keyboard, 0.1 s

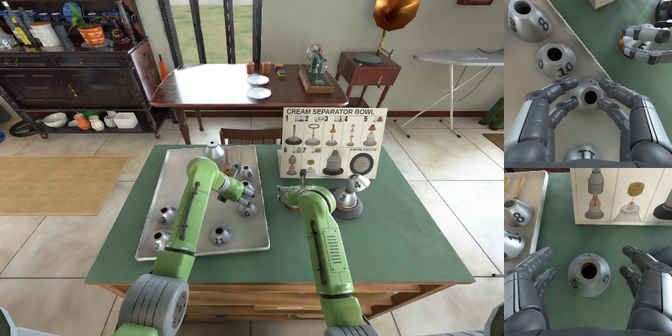R 164 638 492, -3 70 71, 100 0 4, 104, tips 18 -60 147, 18 60 147, -18 60 147, -18 -60 147. L -26 628 456, 44 86 27, 78 -21 -59, 30, tips 18 23 147, 18 -23 147, -18 -23 147, -18 23 147. Base. Camera 694, 0 72 70, 100 0 0

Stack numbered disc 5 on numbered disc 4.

R> d1 f5 x11 L> a2 f6 w5 x12
